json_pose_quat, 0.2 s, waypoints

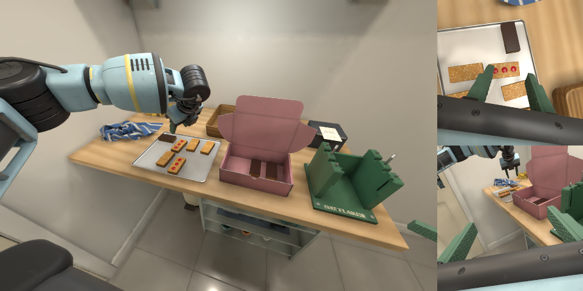R 362 -242 143, 41 91 -7, 91 -41 1, 110. L 626 299 114, 24 50 -83, 92 -39 3, 50. Base. Head 17 39. Camera 225 25 403, 74 22 -63, 29 -96 0
{"right": {"position": [0.362, -0.242, 0.143], "rotation": [0.366, -0.611, -0.401, -0.576], "gripper": 0.110}, "left": {"position": [0.626, 0.299, 0.114], "rotation": [0.148, -0.796, -0.531, -0.250], "gripper": 0.050}, "base": [0.000, 0.000, 0.000], "head": [0.294, 0.686]}

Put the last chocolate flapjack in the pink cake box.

{"left": {"position": [0.642, 0.334, 0.097], "rotation": [0.173, -0.750, -0.594, -0.234]}}
